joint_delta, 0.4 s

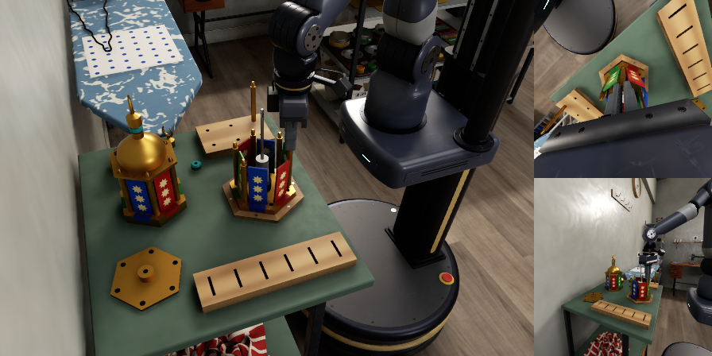R joints -23 19 101 0 60 43, 398 141 154, 0 0 -100, 34 94 0, 7. Torso joints 480. Base. Camera 671 752 683, -25 -68 -68, -94 34 0

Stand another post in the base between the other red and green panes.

R501503502500495499493 B500500500
